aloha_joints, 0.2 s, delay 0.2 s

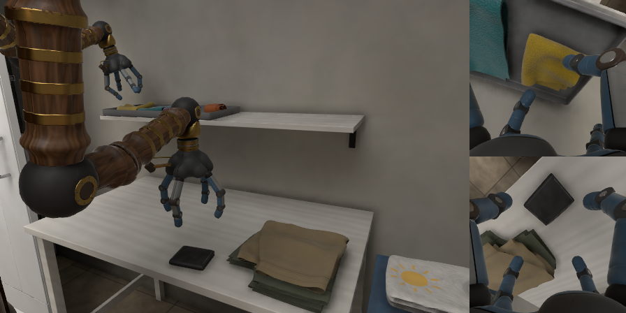R joints 51 -11 -60 110 -10 -104 -1, 477 -115 169, 0 0 -100, 99 13 0, 140, tips 0 -80 179, 80 0 179, 0 80 179, -80 0 179. L joints 36 59 -29 58 37 -98 -37, 886 509 477, 26 -14 -96, -83 47 -30, 69, tips 0 44 179, 146 0 158, 0 -44 179, -146 0 158. Torso joints 645. Base. Camera -216 -629 545, 85 45 -25, 46 -89 -3
[0.624, 1.035, -0.501, 1.009, 0.647, -1.703, -0.644, 0.35, 0.000, 0.044, 0.179, 0.146, 0.000, 0.158, 0.000, -0.044, 0.179, -0.146, 0.000, 0.158, 0.886, -0.195, -1.042, 1.927, -0.170, -1.822, -0.025, 0.72, 0.000, -0.080, 0.179, 0.080, 0.000, 0.179, 0.000, 0.080, 0.179, -0.080, 0.000, 0.179, 0.645, 0.000, 0.000, 0.000]

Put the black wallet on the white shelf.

[0.590, 1.062, -0.478, 1.038, 0.601, -1.734, -0.460, 0.36, 0.000, 0.045, 0.179, 0.146, 0.000, 0.157, 0.000, -0.045, 0.179, -0.146, 0.000, 0.158, 0.886, -0.195, -1.042, 1.927, -0.170, -1.822, -0.025, 0.72, 0.000, -0.080, 0.179, 0.080, 0.000, 0.179, 0.000, 0.080, 0.179, -0.079, 0.000, 0.179, 0.645, 0.000, 0.000, 0.000]
